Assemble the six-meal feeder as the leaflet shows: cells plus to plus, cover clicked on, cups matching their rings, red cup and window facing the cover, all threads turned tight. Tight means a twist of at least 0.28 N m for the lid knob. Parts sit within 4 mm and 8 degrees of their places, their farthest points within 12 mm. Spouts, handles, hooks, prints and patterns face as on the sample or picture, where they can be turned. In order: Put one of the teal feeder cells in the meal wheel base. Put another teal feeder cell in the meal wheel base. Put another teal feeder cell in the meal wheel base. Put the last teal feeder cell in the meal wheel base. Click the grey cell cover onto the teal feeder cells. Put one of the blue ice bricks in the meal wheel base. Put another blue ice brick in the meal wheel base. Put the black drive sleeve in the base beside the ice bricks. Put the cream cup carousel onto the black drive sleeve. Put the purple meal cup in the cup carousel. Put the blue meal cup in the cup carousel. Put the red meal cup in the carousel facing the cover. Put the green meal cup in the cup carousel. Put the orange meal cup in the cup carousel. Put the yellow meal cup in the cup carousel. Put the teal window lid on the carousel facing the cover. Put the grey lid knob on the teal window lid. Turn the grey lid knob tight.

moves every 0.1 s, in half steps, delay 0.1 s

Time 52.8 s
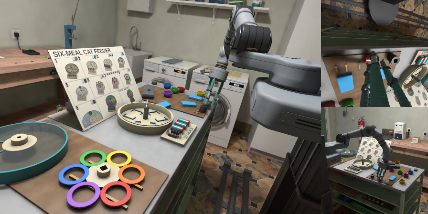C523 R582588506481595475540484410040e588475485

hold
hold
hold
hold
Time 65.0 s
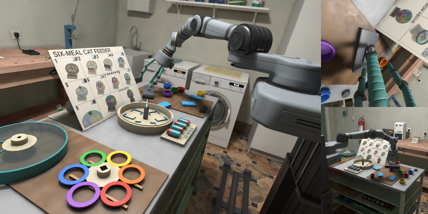C523 R491577534453588500456477413087e546490482

R500520500
R498514499
hold
hold
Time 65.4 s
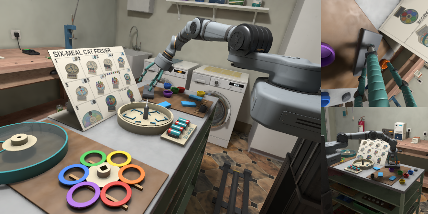C523 R491581534453588500456477413087e546493483

hold
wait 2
R500500500502500501475
hold
hold
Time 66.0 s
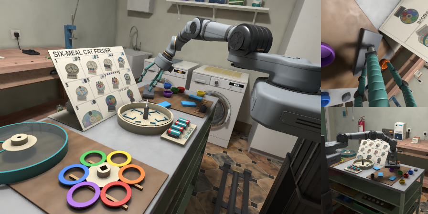C523 R491581534453588501456477413087e546493483

hold
hold
hold
hold
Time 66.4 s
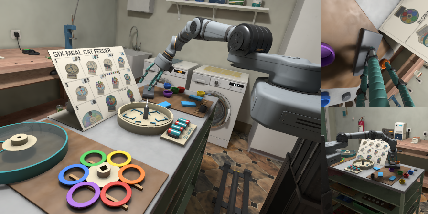C523 R491581534453588501456478413070e546493482

hold
R500500500498500499490
hold
R500490500
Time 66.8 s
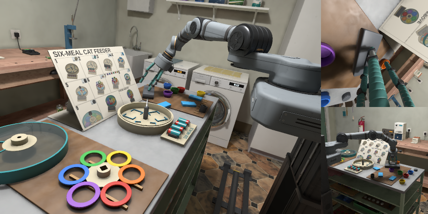C523 R491581534453588501456478413069e546493483

R500468500
R506452485504490498500
R520450456510472490500
R529462429516456484500e485432450
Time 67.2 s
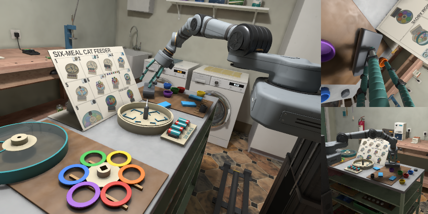C523 R492575533453589500458479412069e546488481

R533478415519444479500
R536492410517440478500
R537494411513438477500
R538494414510438478500
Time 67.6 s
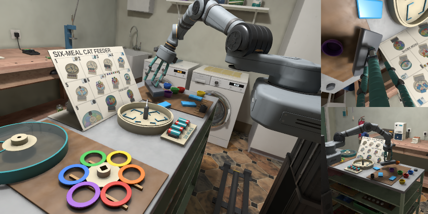C523 R499570516466594498493495400069e543473469

R536494413509436480500
R537494411507436479500
R537492411505436480500
R537492411501436482500
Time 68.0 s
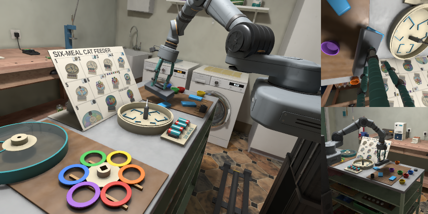C523 R507568497482598494539501408069e540462457

R537492411498436483500
R538494414497436482500
R538494414494436483500
R537492411491434483500
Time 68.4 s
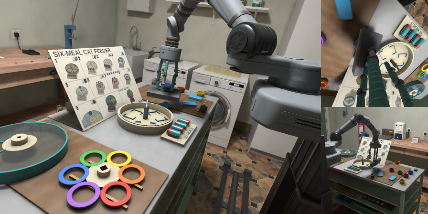C523 R515566478498599490577495437069e538454446

R537492411488436484500
R537492411486436485500
R536492413483436486500
R536490413480436486500
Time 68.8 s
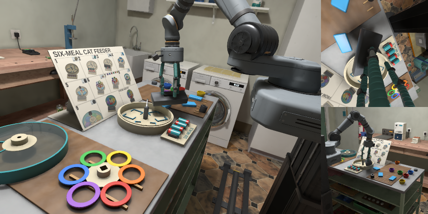C523 R523564459515598485597482481069e535449436

R536490413477438487500
R537494411476440489500
R537502411474442490500
R531516426475450491500
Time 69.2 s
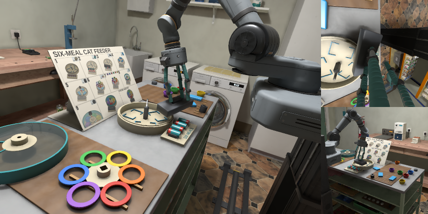C523 R531563440531593482592475530069e532446427

R520534449482466495500
R510540474489482496500
R503532490
R501518498499500502500
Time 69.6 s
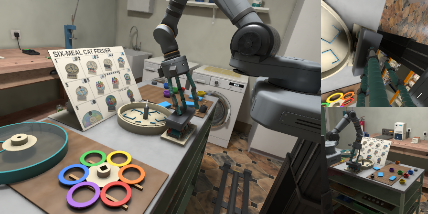C523 R536569427542588479578476557069e525450425

hold
R500500500
hold
hold
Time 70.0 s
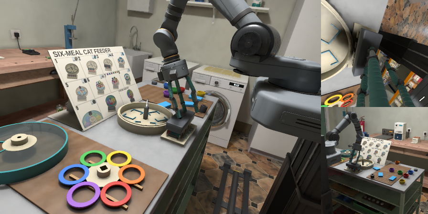C523 R536571427541589479579477558069e524452426

hold
hold
hold
R499512502500498500500
R498526503
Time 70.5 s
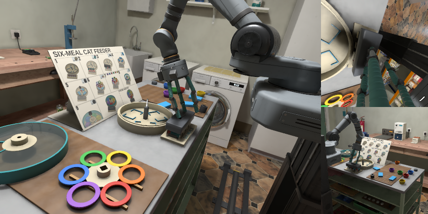C523 R536571427541589479579477558069e524452426

R496530502500498500500
R498526499
R501520498
R502514501
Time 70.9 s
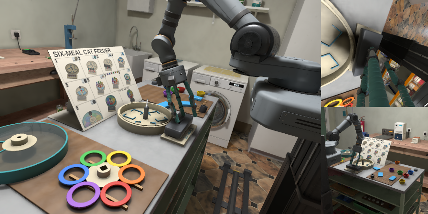C523 R536577428542588479578477559069e521457428

R499508502
hold
R500504500
hold
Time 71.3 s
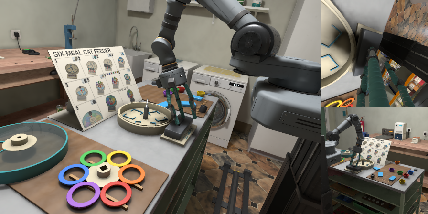C523 R536578427542588478578478559069e521458429

R500506500
R500512500
R500518500
R500526500
R500532500
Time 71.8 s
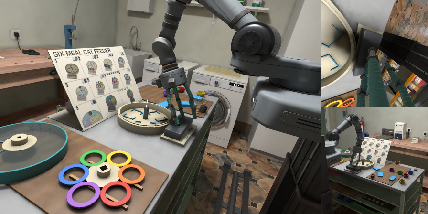C523 R536579427541589479578478559069e521458429

R500532500
R496502502500500500500
hold
hold
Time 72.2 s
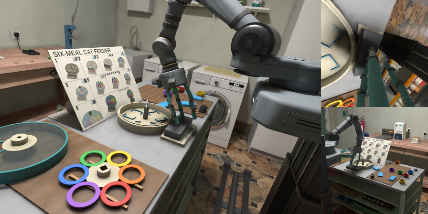C523 R535579428541589479578478559069e521458429

R497502501
hold
R497502501500500500510
hold
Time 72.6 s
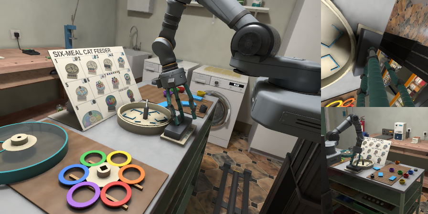C523 R535579428541589479578478559069e521458429

hold
hold
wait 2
R500500500500500500483
hold
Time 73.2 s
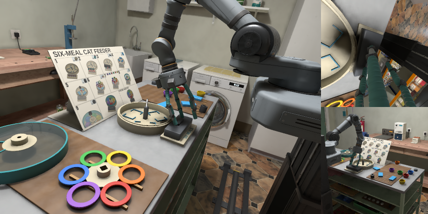C523 R535579428541589479578478559079e521458429

hold
hold
hold
hold
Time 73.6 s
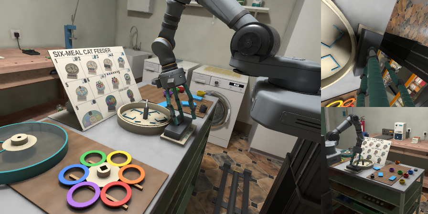C523 R535579428541589479578478559070e521458429

hold
R501500498500500500490
hold
hold
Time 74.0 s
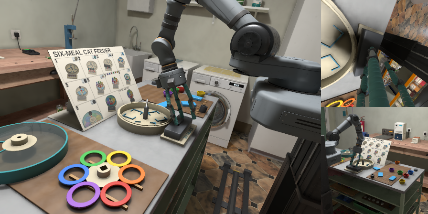C523 R535579428541589479578478559069e521458429

hold
hold
R501496498
R501494498
hold
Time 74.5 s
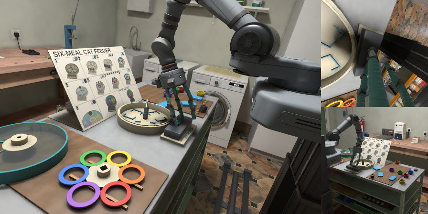C523 R535579428541589479578478559069e521458429

hold
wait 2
R502494501500500500510
hold
hold
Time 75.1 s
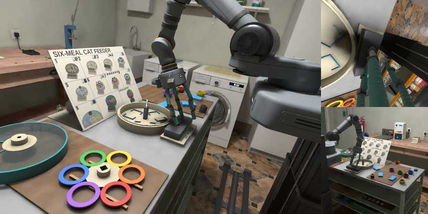C523 R535579428541589478578478559072e521458429

hold
hold
hold
hold
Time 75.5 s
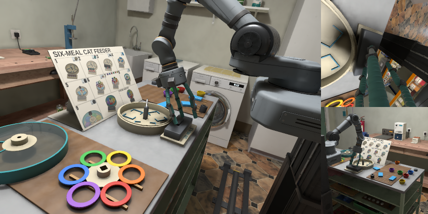C523 R535578428541589479578478559079e521457429

R501478498
R501456505502502501500
R510460538511518502500
R523476573520538502500
